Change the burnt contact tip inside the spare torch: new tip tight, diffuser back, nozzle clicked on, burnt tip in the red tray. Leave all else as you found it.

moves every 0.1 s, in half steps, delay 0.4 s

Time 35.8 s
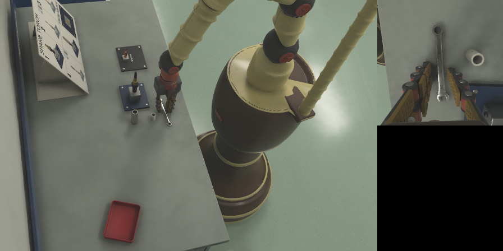C557 R524854491500600500406500466030e570691503

R488436508501564497500
R482444509501584497500
R478444510500598500500
R479442512502606499500
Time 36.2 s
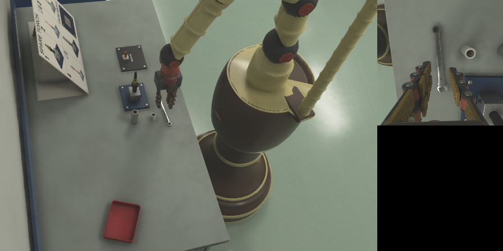C557 R524843491499600499403499475030e580684506

R479438512502608499500
R481440511502608499500
R479438512500606500500
R480440513500606500500
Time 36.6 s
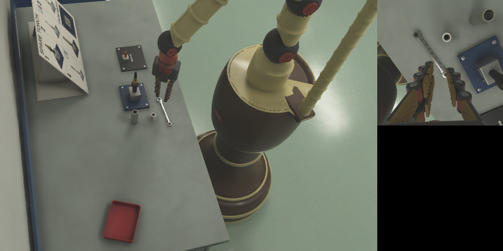C557 R520830493500600500408500538022e586680508

R479446512500608500500
R481452511502608499500
R481462511502608499500
R479474512500608500500
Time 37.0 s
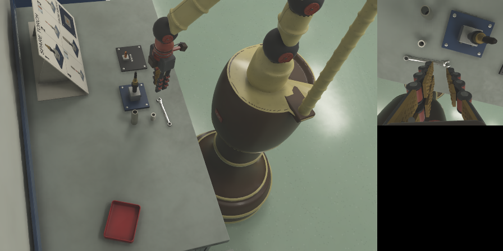C557 R515817495500600500462500593022e591676510

R479484512500608500500
R482492512500608500500
R481498511500606500500
R481500511500606500500
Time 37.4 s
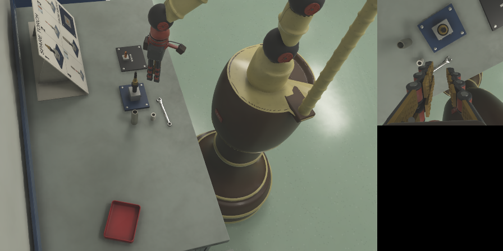C557 R510809497500600500541500591022e592675511

R479500512502608499500
R480498513502608499500
R482500512501608502500
R482500509501608502500
